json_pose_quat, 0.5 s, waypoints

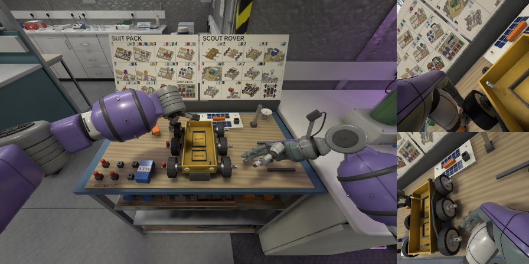R 420 -164 946, -30 90 -32, 71 -2 -70, 76, tips 15 1 124, 24 92 125, 6 92 126, -10 41 66. L 607 112 923, 5 27 -96, -100 1 -5, 0, tips 13 -36 123, 17 -57 126, 7 -45 63, -10 -43 55. Base. Head 0 45. Camera 164 0 1323, 71 0 -70, 0 -100 0
{"right": {"position": [0.420, -0.164, 0.946], "rotation": [0.570, -0.702, -0.410, -0.121], "gripper": 0.076, "thumb": [0.015, 0.001, 0.124], "index": [0.024, 0.092, 0.125], "middle": [0.006, 0.092, 0.126], "ring": [-0.010, 0.041, 0.066]}, "left": {"position": [0.607, 0.112, 0.923], "rotation": [0.112, -0.699, 0.702, 0.078], "gripper": 0.000, "thumb": [0.013, -0.036, 0.123], "index": [0.017, -0.057, 0.126], "middle": [0.007, -0.045, 0.063], "ring": [-0.010, -0.043, 0.055]}, "base": [0.000, 0.000, 0.000], "head": [0.001, 0.781]}

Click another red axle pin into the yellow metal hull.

{"right": {"position": [0.421, -0.164, 0.946], "ring": [-0.010, 0.040, 0.065]}, "left": {"position": [0.603, 0.113, 0.915], "rotation": [0.128, -0.694, 0.706, 0.062], "thumb": [0.021, -0.062, 0.112], "index": [0.021, -0.027, 0.112], "middle": [0.007, -0.045, 0.062], "ring": [-0.010, -0.043, 0.056]}}
